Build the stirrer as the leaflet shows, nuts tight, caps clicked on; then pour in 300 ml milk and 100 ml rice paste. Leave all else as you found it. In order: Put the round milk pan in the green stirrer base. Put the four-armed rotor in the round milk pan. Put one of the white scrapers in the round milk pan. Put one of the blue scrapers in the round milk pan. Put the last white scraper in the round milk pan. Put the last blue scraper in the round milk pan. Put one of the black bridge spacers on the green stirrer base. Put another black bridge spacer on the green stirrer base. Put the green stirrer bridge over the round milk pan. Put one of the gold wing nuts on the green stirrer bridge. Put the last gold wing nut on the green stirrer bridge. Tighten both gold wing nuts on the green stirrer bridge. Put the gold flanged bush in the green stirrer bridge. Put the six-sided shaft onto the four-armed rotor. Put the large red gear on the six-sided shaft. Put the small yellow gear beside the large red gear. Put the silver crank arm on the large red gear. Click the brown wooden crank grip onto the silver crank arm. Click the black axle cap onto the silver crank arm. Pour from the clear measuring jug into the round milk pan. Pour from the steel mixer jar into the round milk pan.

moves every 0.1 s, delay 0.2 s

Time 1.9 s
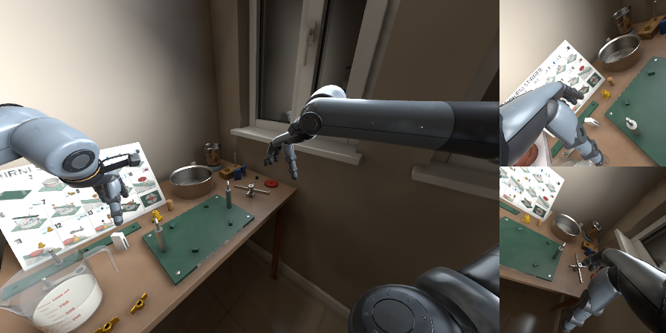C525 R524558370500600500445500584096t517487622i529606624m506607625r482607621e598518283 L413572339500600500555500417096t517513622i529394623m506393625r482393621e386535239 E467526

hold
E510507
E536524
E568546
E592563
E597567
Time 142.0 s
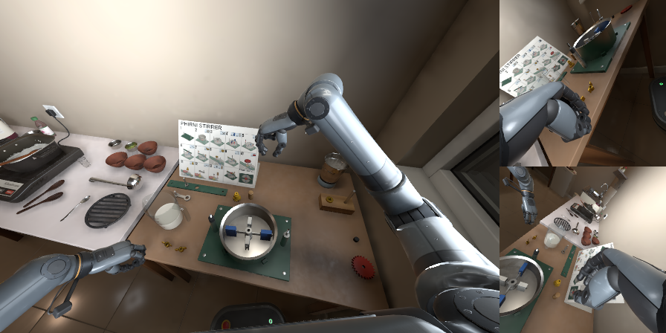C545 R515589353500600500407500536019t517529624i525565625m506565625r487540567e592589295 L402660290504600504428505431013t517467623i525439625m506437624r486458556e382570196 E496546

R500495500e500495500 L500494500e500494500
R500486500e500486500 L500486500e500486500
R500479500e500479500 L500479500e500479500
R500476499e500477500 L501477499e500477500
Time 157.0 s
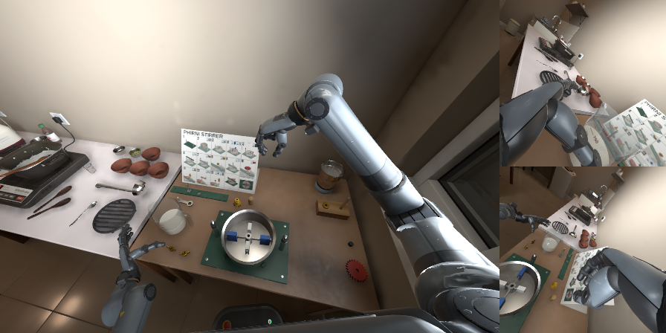C545 R515589353500600500407500536019t517529624i525565625m506565625r487540567e592589295 L401662316536519592593500464096t517537606i532370607m506369608r480369604e437615192 E496546

hold
L503502503t500495503i499505504m500505504r501505504
L507504506
L511506512500499500500t500495503i499505504m500505504r500504504
L514508517t499497505i500504504m500505504r500504504
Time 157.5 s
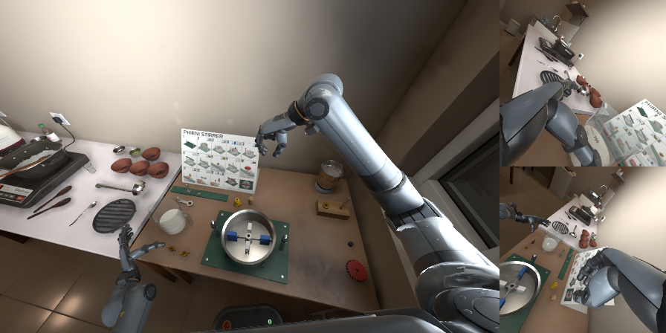C545 R515589353500600500407500536019t517529624i525565625m506565625r487540567e592589295 L401663317535519592593500464096t517536607i532371607m506370608r480370605e438615192 E496546

L513507521499499500500t499496503i500501501m500501501
L511505523t500500501i500501501m500501501r500502501
L510504523t500500501i500501501m500501501r500501501
L509503521t500501500
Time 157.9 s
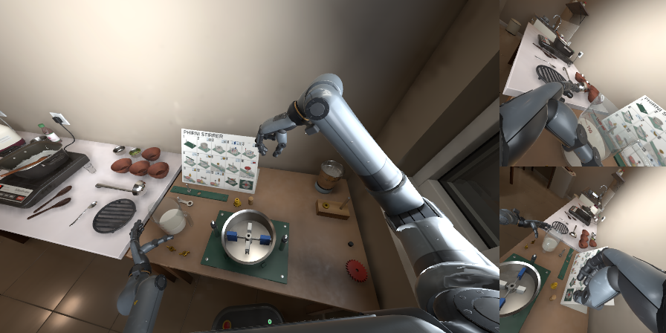C545 R515589353500600500407500536019t517529624i525565625m506565625r487540567e592589295 L406666323534519592594500465096t517530613i531377612m506376613r480376610e443619198 E496546

L506502516t500500501
L503501510t500501499
L502500504
L501500501
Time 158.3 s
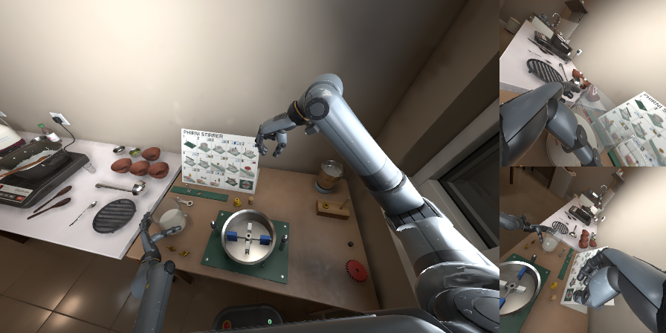C545 R515589353500600500407500536019t517529624i525565625m506565625r487540567e592589295 L410667332534519592594500465096t517530613i531378613m506377614r480377611e447622206 E496546

hold
Lt500497502i500504503m500503502r500504502
Lt500494503i499506504m500505504r501506504
Li499506504
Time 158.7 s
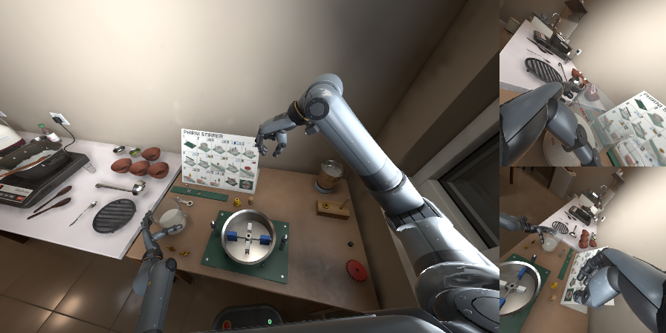C545 R515589353500600500407500536019t517529624i525565625m506565625r487540567e592589295 L411667334534520592594500465096t517530613i531378613m506377614r480377611e447623207 E496546

Li499506504m500505504r500504503
Li499505503m500505503r500505503
Li500501500m500506503r500505503
Lt500497500i500500499m500506503r500505503
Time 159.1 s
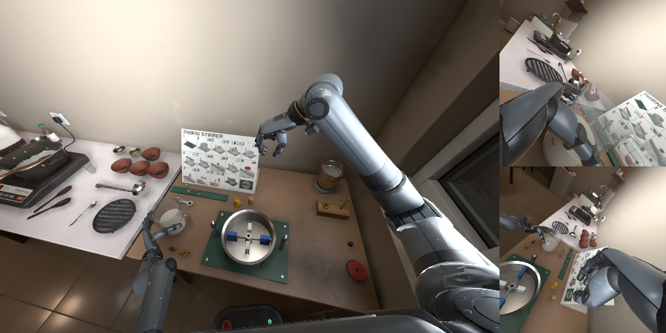C545 R515589353500600500407500536019t517529624i525565625m506565625r487540567e592589295 L411667334534520592594500465096t517524617i530384618m506383619r481384615e447623207 E496546

Lt500495502i500499499m500505503r500504503
Lm500504503r500504503
Lt500496503i500499500m500499500r500505502
Lt500496502m500499499r501506501
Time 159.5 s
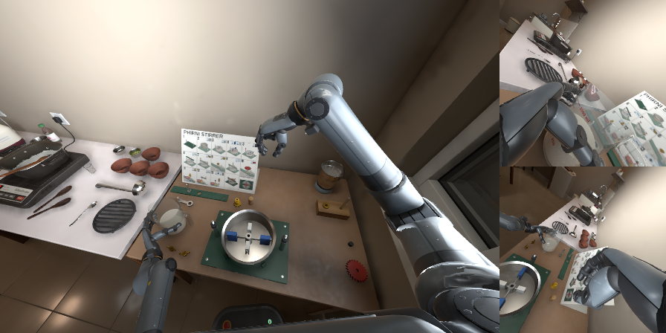C545 R515589353500600500407500536019t517529624i525565625m506565625r487540567e592589295 L411667334534520592594500465096t517520618i530384617m506389623r482390620e447623207 E496546

Lt500495503r501506501
Lt500495503r501506500
Lr500501500
Lt500490502i500507503m500504501r500497500
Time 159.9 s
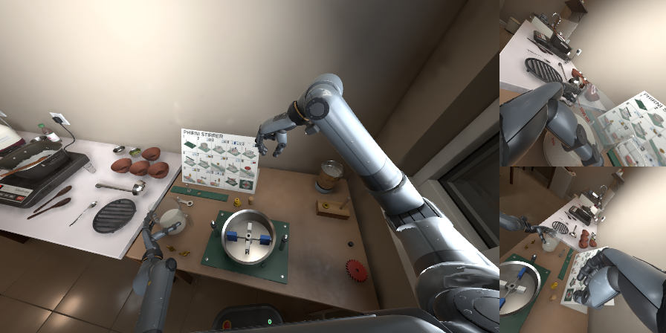C545 R515589353500600500407500536019t517529624i525565625m506565625r487540567e592589295 L411667333534520592594500465096t517516621i530383617m506388622r482396621e447623207 E496546

Lt500487503i499509504m500505501
hold
Lt500486503i500508503m500506501r500501501
Lt500485503i500509503
Lt500484504m500506502r500502501
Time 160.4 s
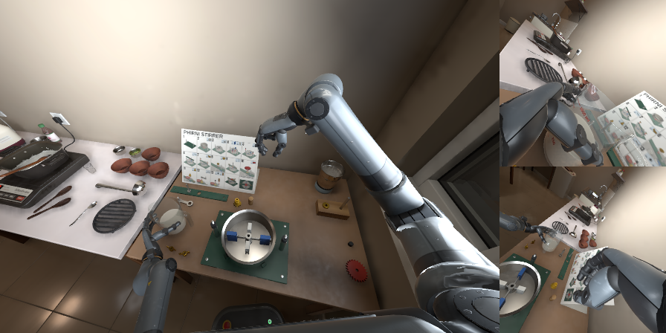C545 R515589353500600500407500536019t517529624i525565625m506565625r487540567e592589295 L411667334534519592594500465096t517514621i530386618m506389623r482394622e447623207 E496546

Lt501483504i500509504r500502501
hold
L500498500
L499496500t501482504i499510503m500507501
L496493498501502500500
L493491495502506500500
L488491491502510500500t504484504i500507503
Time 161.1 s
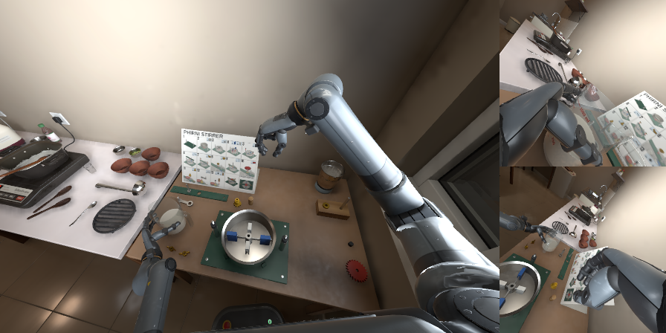C545 R515589353500600500407500536019t517529624i525565625m506565625r487540567e592589295 L411667333535520592594499465096t515514621i530386619m506389623r482394622e448622207 E496546

L484495488501513499500t503498501i500501501r500500499
L481498487501515499500t500499501i500505503m500505501r500499499
L480500486501516499500t499501500i500504503
L481500487501516499500t499506499i500499501m500502501
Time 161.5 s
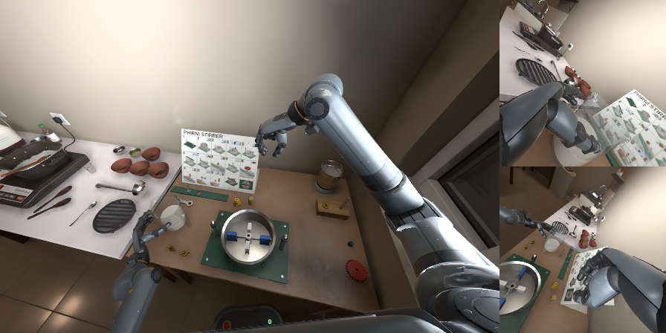C545 R515589353500600500407500536019t517529624i525565625m506565625r487540567e592589295 L405664329549517586587500451089t518500625i529393622m506396624r482395622e428619201 E496546

L488500492500510500500t499501498i500498500m500505500r500504500
Li500504501
L501499500i500504501r500504500
L501499500t500497500m500505500r500504500
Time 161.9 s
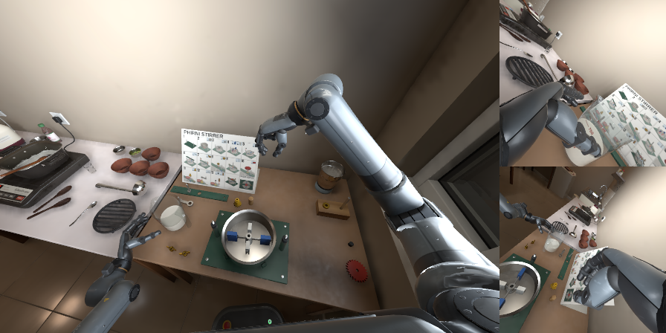C545 R516589353500600500407500536019t517529624i525565625m506565625r487540567e593589295 L400664324563516576577499436088t517503624i529394624m506402625r482397621e403606203 E496546

Lt500494500i500505500m500505500r500504500
Lt500493500i499506500m500505500r500504500
Lm500505500r500504500
Lt500494500i500505500m500505500r500504500
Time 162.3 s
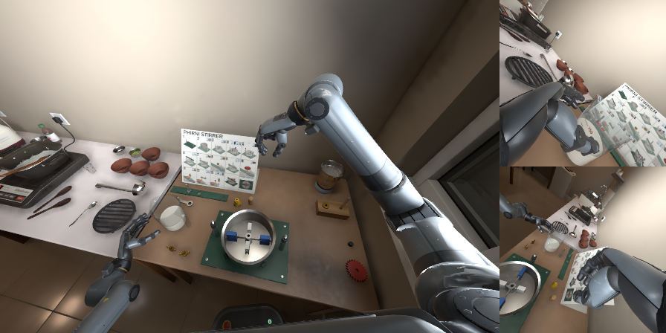C545 R515589353500600500407500536019t517529624i525565625m506565625r487540567e592589295 L400664324563516576577500436074t517496624i528403625m506408625r483402621e402606203 E496546

Lt500494500i500505500m500505500r500504500
Li500505500m500505500r500504500
Lt500496500i500505500m500505500r500505500
Lt500497500i500505500m500505500r500505500
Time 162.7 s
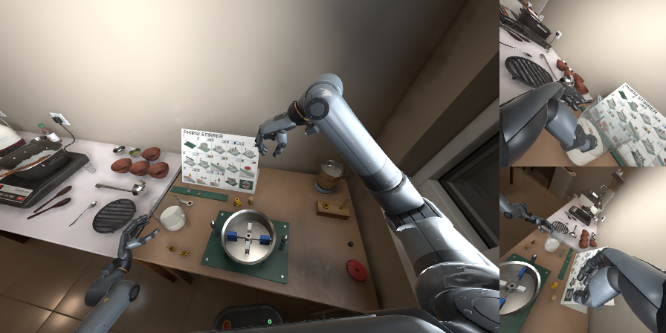C545 R515589353500600500407500536019t517529624i525565625m506565625r487540567e592589295 L400664324563516576577500436062t517490623i528409625m506414625r483407621e402606203 E496546

Lt500497500i500505500m500505500r500505500
Lt500497500i500505500m500505500r500505500
Lt500497500i500505500m500505500r500505500
Lt500497500i500505500m500505500r500505500
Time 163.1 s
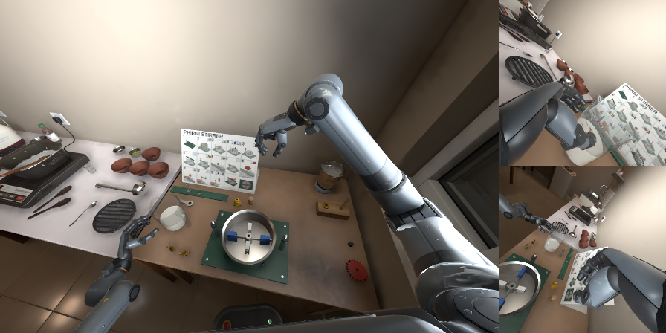C545 R515589353500600500407500536019t517529624i525565625m506565625r487540567e592589295 L400664324563516576577500436054t517487623i527414625m506419625r484412621e402606203 E496546

Lt500497500i500505500m500505500r500505500
Lt500497500i500505500m500505500r500505500
Lt500497500i500505500m500505500r500505500
Lt500497500i500505500m500505500r500505500
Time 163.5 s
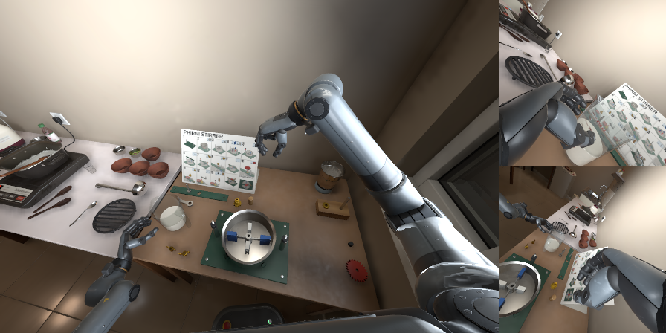C545 R515589353500600500407500536019t517529624i525565625m506565625r487540567e592589295 L400664324563516576577500436044t517484623i527420625m506426625r484419621e402606203 E496546

Lt500497500i500505500m500505500r500505500
Lt500496500i500505500m500505500r500505500
Li500505500m500505500r500505500
Lt500496500i500505500m500505500r500505500
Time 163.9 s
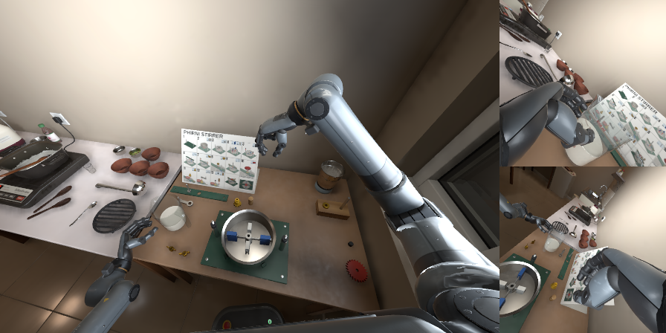C545 R515589353500600500407500536019t517529624i525565625m506565625r487540567e592589295 L400664324563516576577500436034t517480624i526426625m506432625r485425621e402606203 E496546

Lt500496500i500505500m500505500r500505500
Lt500496500i500505500m500505500r500505500
Lt500496500i500505500m500505500r500505500
Lt500496500i500505500m500505500r500505500
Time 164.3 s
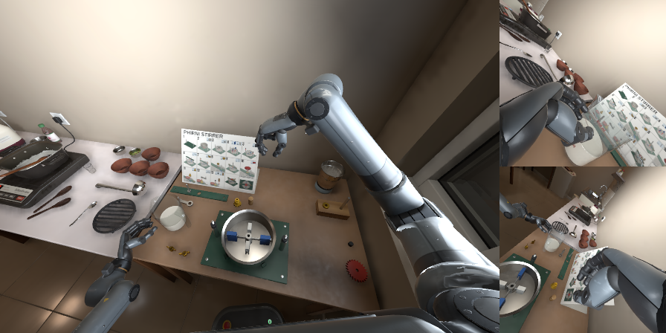C545 R515589353500600500407500536019t517529624i525565625m506565625r487540567e592589295 L400664324563516576577500436023t517475624i525433625m506439625r486432621e402606203 E496546

Lt500496500i500505500m500505500r500505500
Lt500495500i500505500m500505500r500505500
Lt500495500i499505500m500505500r500506500
Lt499495500i499505500m500504500r500506500
